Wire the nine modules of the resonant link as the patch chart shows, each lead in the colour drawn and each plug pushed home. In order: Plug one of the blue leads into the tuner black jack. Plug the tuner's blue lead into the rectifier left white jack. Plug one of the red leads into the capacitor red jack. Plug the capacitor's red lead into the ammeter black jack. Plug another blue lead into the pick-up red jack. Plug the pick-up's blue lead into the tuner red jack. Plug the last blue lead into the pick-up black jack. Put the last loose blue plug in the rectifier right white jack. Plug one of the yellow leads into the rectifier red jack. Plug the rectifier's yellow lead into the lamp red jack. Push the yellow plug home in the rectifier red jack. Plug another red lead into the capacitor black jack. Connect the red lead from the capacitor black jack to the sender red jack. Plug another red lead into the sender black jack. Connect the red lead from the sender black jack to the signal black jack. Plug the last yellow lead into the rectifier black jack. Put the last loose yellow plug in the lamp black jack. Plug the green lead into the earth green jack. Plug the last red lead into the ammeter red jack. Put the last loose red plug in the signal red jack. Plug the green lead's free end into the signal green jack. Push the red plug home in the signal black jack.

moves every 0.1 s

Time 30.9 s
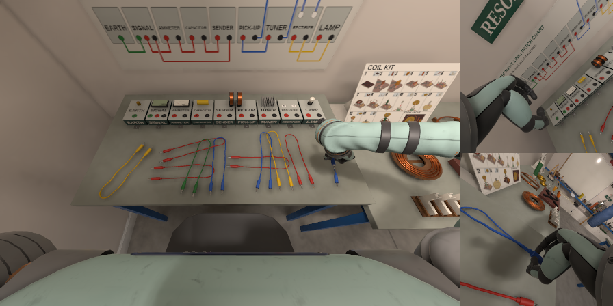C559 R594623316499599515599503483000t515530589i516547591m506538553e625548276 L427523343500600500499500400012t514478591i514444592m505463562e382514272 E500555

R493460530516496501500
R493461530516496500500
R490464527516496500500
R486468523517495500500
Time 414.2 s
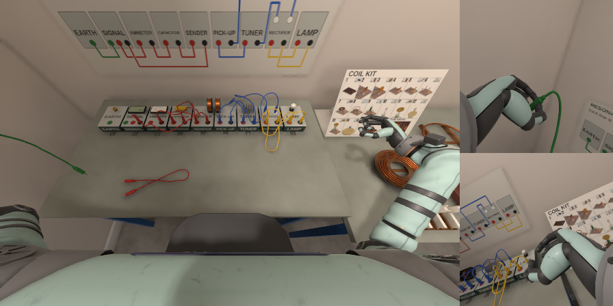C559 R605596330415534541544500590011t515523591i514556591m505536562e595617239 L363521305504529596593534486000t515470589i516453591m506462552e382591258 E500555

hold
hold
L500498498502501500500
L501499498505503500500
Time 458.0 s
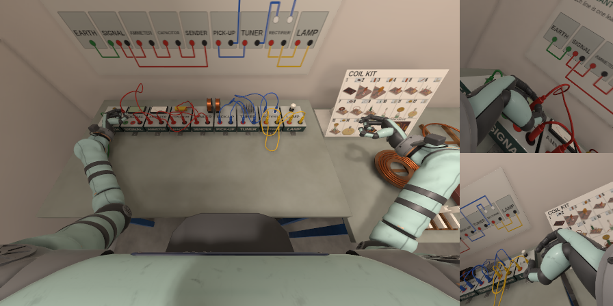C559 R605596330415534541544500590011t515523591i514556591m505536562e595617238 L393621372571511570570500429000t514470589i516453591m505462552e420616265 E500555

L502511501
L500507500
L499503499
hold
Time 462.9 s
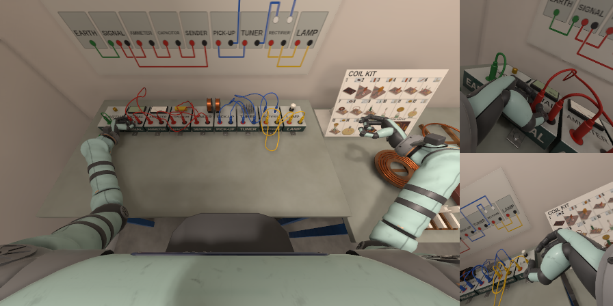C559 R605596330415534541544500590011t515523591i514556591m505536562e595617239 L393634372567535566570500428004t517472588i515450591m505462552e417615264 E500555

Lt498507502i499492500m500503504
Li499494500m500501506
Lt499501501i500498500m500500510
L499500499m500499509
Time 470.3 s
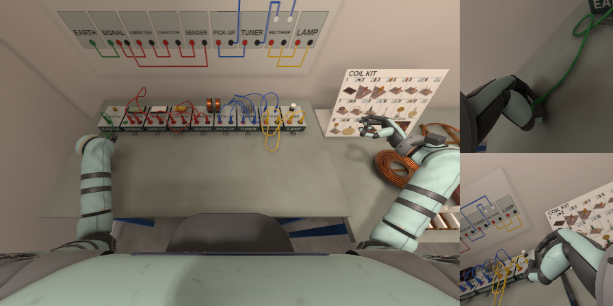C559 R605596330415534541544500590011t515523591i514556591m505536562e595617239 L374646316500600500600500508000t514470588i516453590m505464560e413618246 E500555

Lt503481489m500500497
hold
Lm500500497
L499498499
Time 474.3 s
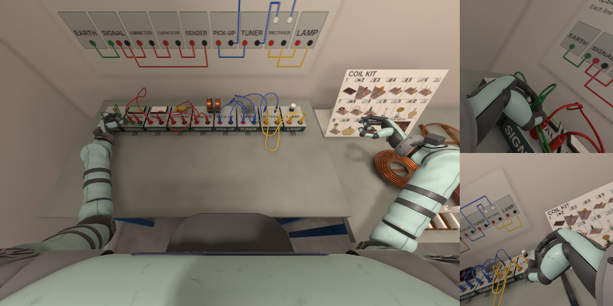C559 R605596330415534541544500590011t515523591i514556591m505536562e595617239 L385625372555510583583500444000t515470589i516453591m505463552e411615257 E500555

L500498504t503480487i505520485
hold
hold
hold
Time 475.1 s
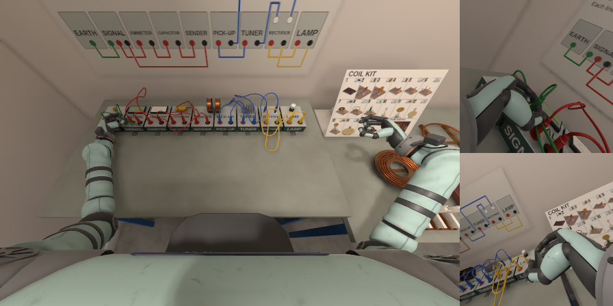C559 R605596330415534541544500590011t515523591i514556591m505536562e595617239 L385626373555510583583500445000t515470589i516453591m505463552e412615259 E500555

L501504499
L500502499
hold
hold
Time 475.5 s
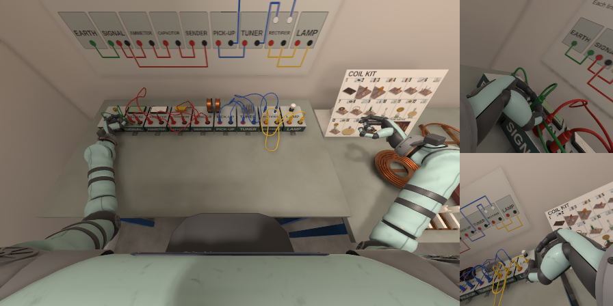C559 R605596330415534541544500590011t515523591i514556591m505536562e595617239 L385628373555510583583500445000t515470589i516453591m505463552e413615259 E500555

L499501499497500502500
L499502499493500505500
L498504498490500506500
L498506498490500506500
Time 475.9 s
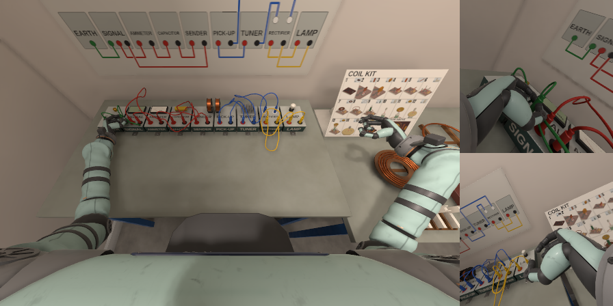C559 R605596330415534541543500590011t515523591i514556591m505536562e594617239 L385628373554519582583500445000t515470589i516453591m505463552e407613257 E500555

L498507498493500504500
L499508498496500502500
L500511498
L500512498
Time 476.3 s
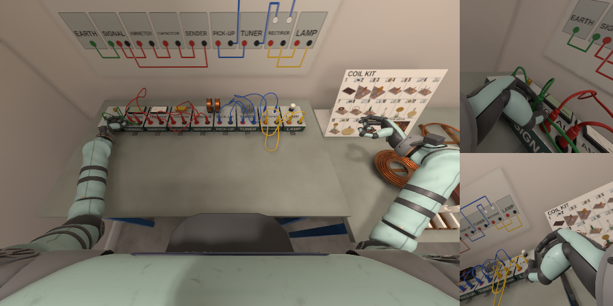C559 R605596331415534541544500590011t515523591i514556591m505536562e594617239 L384631373553528580583500445000t517470589i516453591m505463552e405612257 E500555

L499512499
L499510499
hold
hold
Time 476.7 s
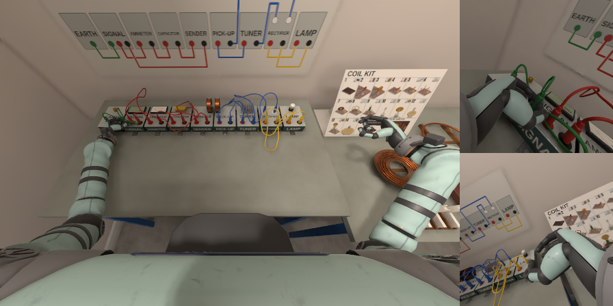C559 R605596331415534541544500590011t515523591i514556591m505536562e594617240 L384633373553528580583501445000t519470588i516453591m505463552e404612258 E500555

hold
L500503499
L500500499t501480489i505520485
L500500499t499486493i503514490m500500502
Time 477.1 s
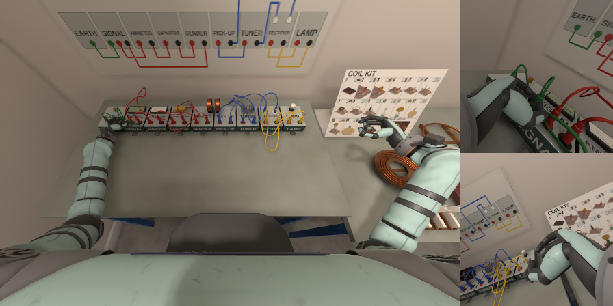C559 R605596331415534541543500590011t515523591i514556591m505536562e594617239 L384632373553529580583500445000t518470589i515453592m505463552e405612257 E500555

L500500499t497498499i500501497m500500505
Lt496507503i499492500m500501509
Lt496508503i498490500
Lt497509503i499491501m500500505
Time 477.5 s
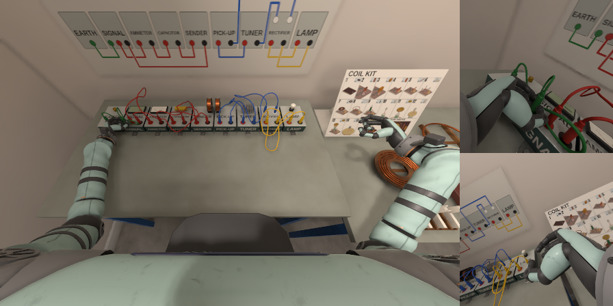C559 R605596331415534541544500590011t515523591i514556591m505536562e594617239 L384633373553529580583500445007t515475591i515447591m505464560e405612256 E500555

Lt499504500i499493500
Lt500501499m500500502
L500498498
L498497496m500500501
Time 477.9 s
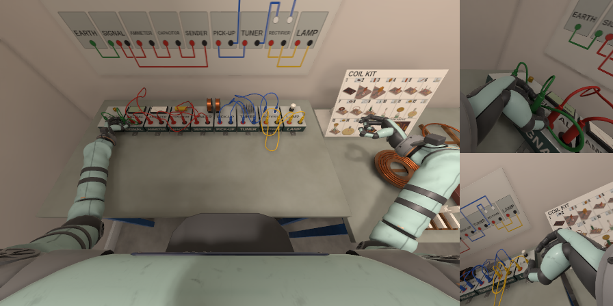C559 R605596330415534541544500590011t515523591i514556591m505536562e595617239 L384633372553529580583500445014t514478591i514441591m505464563e405612256 E500555

L495495493t500499500i500501500
L492492487e491499487
L490489482i500503500
L490485477
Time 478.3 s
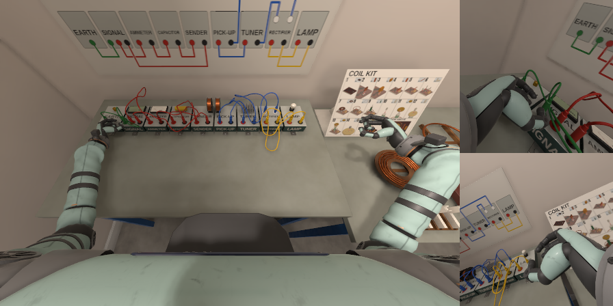C559 R605596330415534541543500590011t515523591i514556591m505536562e595617238 L381629366553529580583500445012t514477591i514442591m505464563e402612250 E500555

L491480475
L492476473i500501500
L494472472
L496469473
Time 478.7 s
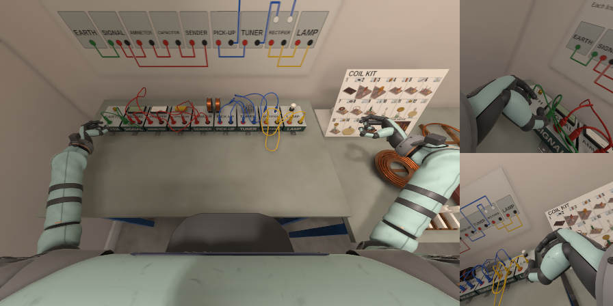C559 R605596330415534541543500590011t515523591i514556591m505536562e595617239 L377619354553529580584500445011t514477591i514443591m505464563e399612239 E500555

L496467474
L497463476
L499459480
L500458483
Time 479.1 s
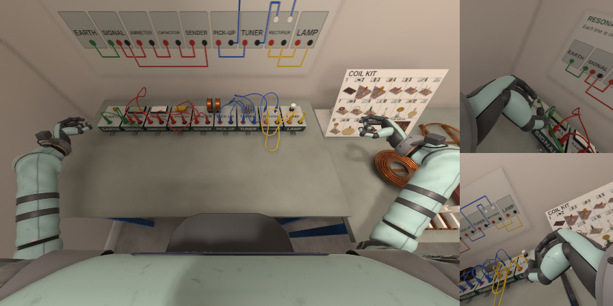C559 R605596331415534541543500590011t515523591i514556591m505536562e595617239 L376602345553529580584500445011t514477591i514444591m505464563e396610230 E500555

L500461486
L500471489
L501481493
L500489497
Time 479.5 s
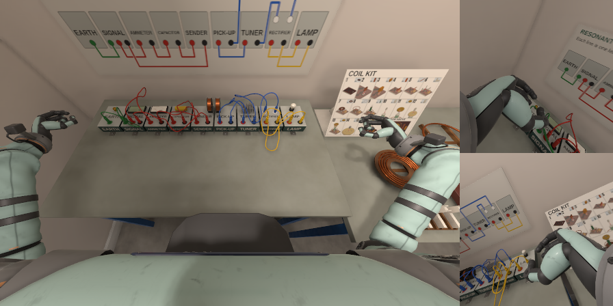C559 R605596331415534541544500590011t515523591i514556591m505536562e595617239 L376592341553529580583500445011t514477591i514444591m505464563e392607227 E500555

hold
hold
L501499499
hold
L503497500502501500500
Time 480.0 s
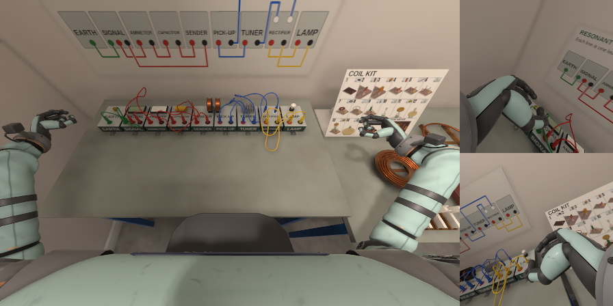C559 R605596330415534541544500590011t515523591i514556591m505536562e595617239 L376591341553528580583500445011t514477591i514444591m505464563e392606227 E500555

L508494504505503501500
L514490509509505502500
L520484513513506503500
L525479516518506503500
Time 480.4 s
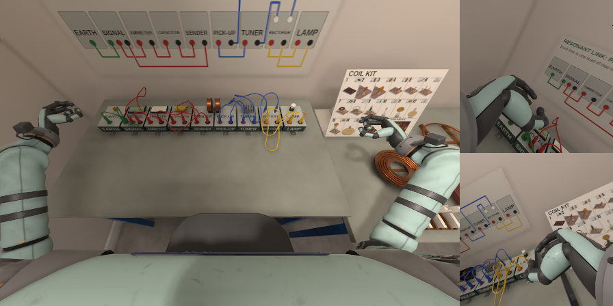C559 R605596330415534541544500590011t515523591i514556591m505536562e595617239 L383586346559518579579512439011t514477591i514444591m505464563e393608230 E500555

L527475517522505503500e503503513
L527473517525502503500e502502514
L523472515526497502500e504503517
L517474514525491499500e506504519
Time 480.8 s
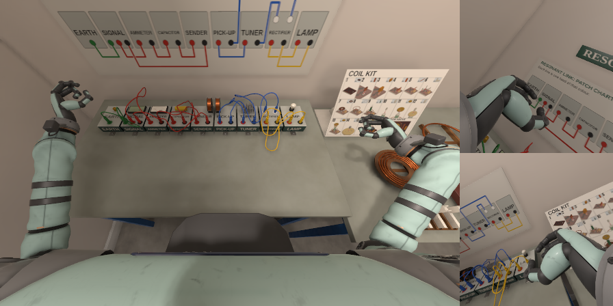C559 R605596330415534541544500590011t515523591i514556591m505536562e595617239 L393576353559494580577534446011t514477591i514444591m505464563e395609237 E500555

L510480514521485497500e506503520
L505489513516480495500e506502521
L499501513508475493500e508502522
L497514513500473491500e509502522
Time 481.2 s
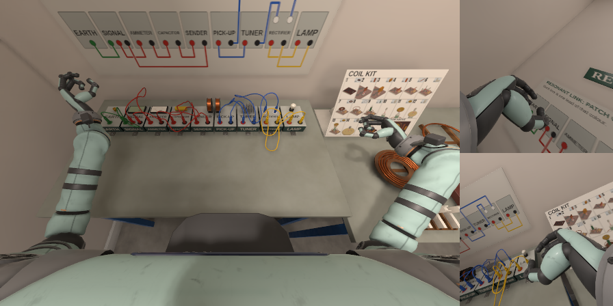C559 R605596330415534541544500590011t515523591i514556591m505536562e595617239 L394572360527470591592535484011t514477591i514444591m505464563e398611246 E500555

L497526513491473490500e509502522
L500537512483475490500e509501521
L504544510478479490500e508500520
L508547506474482490500e508499518
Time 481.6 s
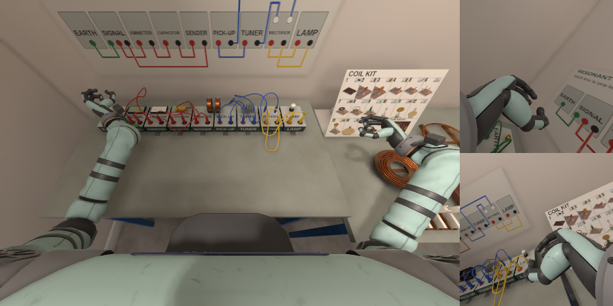C559 R605596330415534541544500590011t515523591i514556591m505536562e595617239 L394590365491495599597521510011t514477591i514444591m505464563e402611254 E500555

L512547502473486491500e507499516
L514543499474491493500e506499514
L514536497477494494500e505499511
L512527495481496495500e504499509
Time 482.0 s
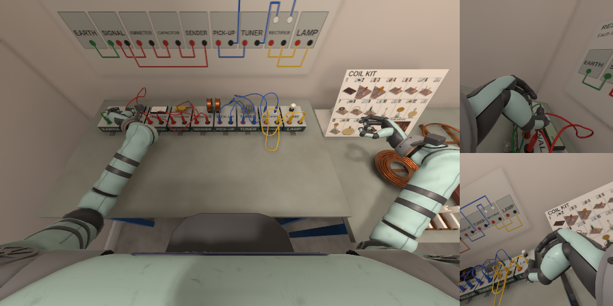C559 R605596330415534541544500590011t515523591i514556591m505536562e595617239 L399610365479532592597517516011t514477591i514444591m505464563e405611260 E500555

L508518496487498496500e502499506
L504509497493499498500e501500504
hold
hold
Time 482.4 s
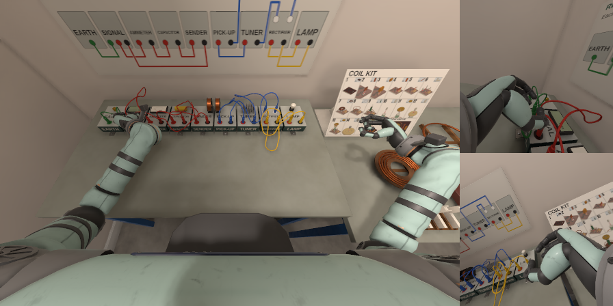C559 R605596330415534541544500590011t515523591i514556591m505536562e595617238 L401614364479541589597516516011t514477591i514444591m505464563e405610261 E500555

hold
hold
L500502500501499496500t501496500i501504500
L500506501503497493500t501495498i501505498m500500499
L499510501504495489500t500499500i500502500
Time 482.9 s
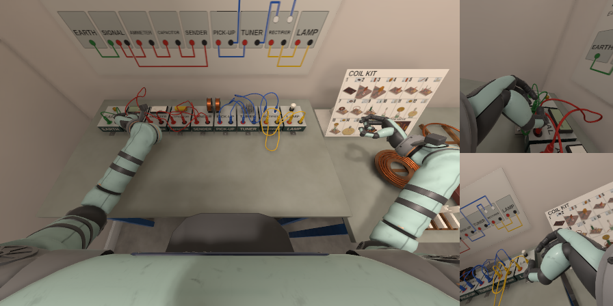C559 R605596330415534541544500590011t515523591i514556591m505536562e595617239 L401615364479540589598511518007t515475590i515446591m505464563e406611262 E500555

L499513502504494486500t500498499i500503499
L499514502505493485500t501492496i502509496m500500498
L499514502505493486500t500500501i500500501m500500501
L499514503503495490500t500496499i500504499m500500499
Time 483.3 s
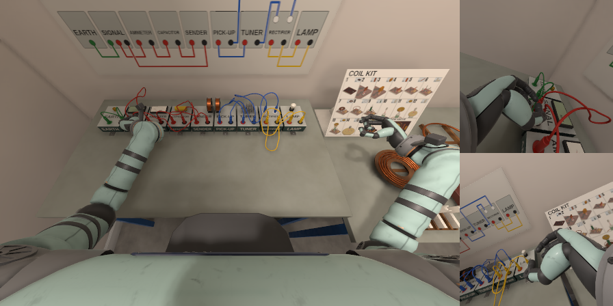C559 R605596330415534541544500590011t515523591i514556591m505536562e595617238 L401621365479539590596491527000t515470588i516452589m505464561e411613264 E500555

L499514504501498494500t500504502i499495503m500500501
L497510506501499497500
L497507507t500503501
L498504506
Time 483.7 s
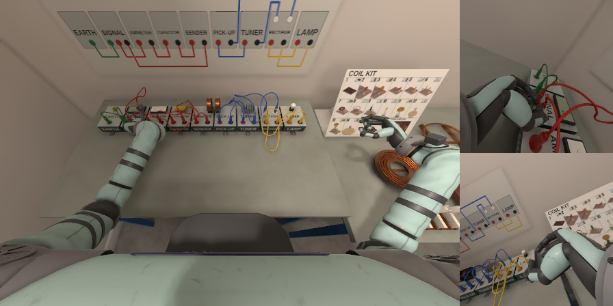C559 R605596330415534541544500590011t515523591i514556591m505536562e595617239 L400627368479538590594482530004t515473590i515448591m505464562e413612266 E500555

L499501504
hold
hold
L499499499m500500501
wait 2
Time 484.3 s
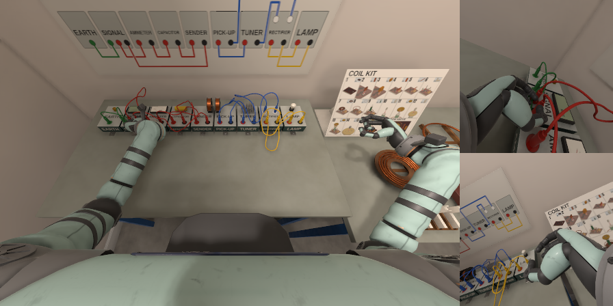C559 R605596330415534541544500590011t515523591i514556591m505536562e595617238 L400628370479539590594482530005t515473590i515447592m505464563e413612267 E500555

L499499500
L499500501m499499500
L499501503
L498501504
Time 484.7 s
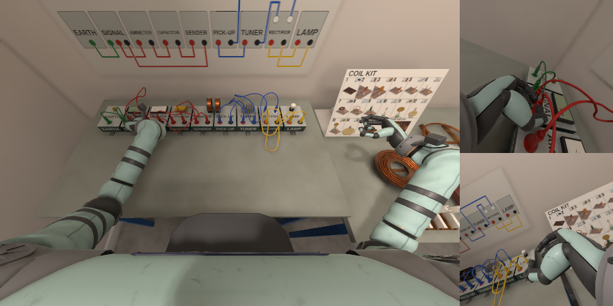C559 R605596330415534541544500590011t515523591i514556591m505536562e595617238 L400628371479539590594482530006t515473590i515447592m505463563e414612268 E500555

L498500503
L499500501
L499499500m500501500
hold
hold
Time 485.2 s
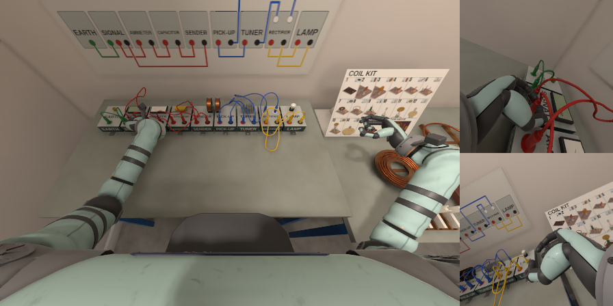C559 R605596330415534541544500590011t515523591i514556591m505536562e595617238 L399629372479539590594482530006t515474590i515447592m505464563e414612269 E500555

hold
Lt500501500i500505500m501500500
hold
Li500505500
Li501505500
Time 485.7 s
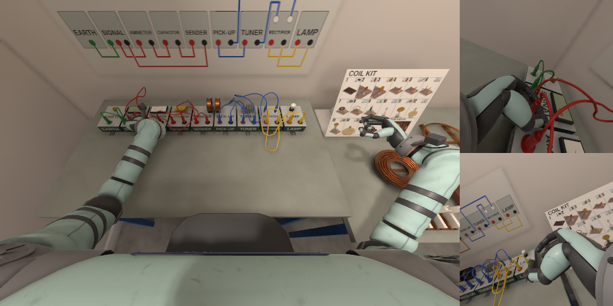C559 R605596330415534541544500590011t515523591i514556591m505536562e595617238 L399629372479539590594482530004t515475590i515452592m506464563e414612269 E500555

Lt500495498i501504497m500500499
Lt501486494i502512492m500500498
Lt503478488i504518486m500500497
Lt503478487i504519485
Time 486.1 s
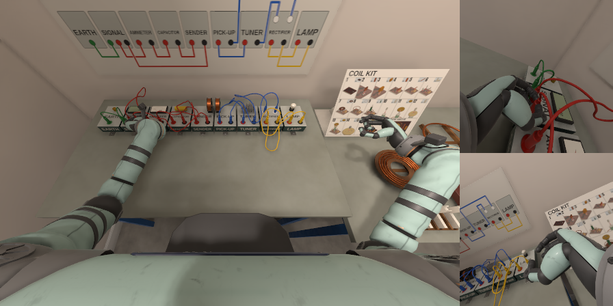C559 R605596330415534541544500590011t515523591i514556591m505536562e595617238 L399629372479539590594482530000t514471589i517454591m506464561e414611269 E500555

Lm500500497
Li504519486m500500497
hold
L500499499t504480488m500500497
hold
L500500499i505520485m500500497
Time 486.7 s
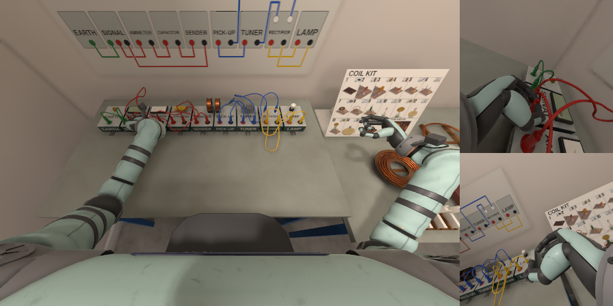C559 R605596330415534541544500590011t515523591i514556591m505536562e595617238 L399629372479538590594482530000t513470589i516453592m506464556e414611269 E500555

L500502499
L500505499
L499508499t505479487m500499498
L499509499
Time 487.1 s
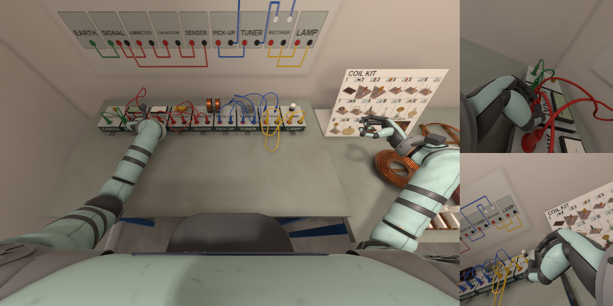C559 R605596330415534541544500590011t515523591i514556591m505536562e594617239 L399630373479538590594483530000t514470589i516454591m506463554e414612270 E500555

L499510499
L499510499499500499500
L499509499
hold
hold
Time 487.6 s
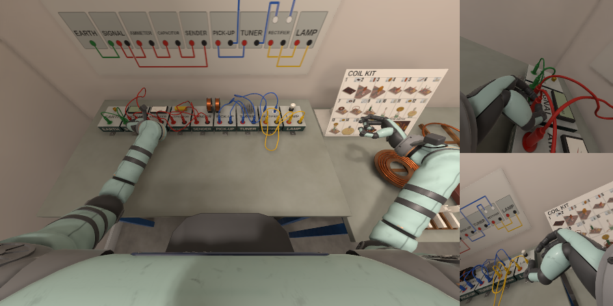C559 R605596331415534541544500590011t515523591i514556591m505536562e594617239 L399631373479538590594483529000t515470589i516453592m506463553e414612270 E500555

hold
L499503499
L500499499t503480489
L500498499t501485492i503515489m500500502
Lt501495498i501504496m500501506
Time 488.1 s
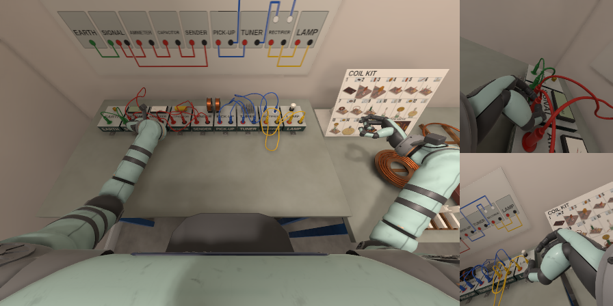C559 R605596330415534541544500590011t515523591i514556591m505536562e595617239 L399630372479539590594482530000t514470589i516453592m506463553e415612269 E500555

Lt500503501i499495499m500500507
Lt500504502i499494500m500499506
Lt500504502i499495500m500500505
Lt500503501i499496500
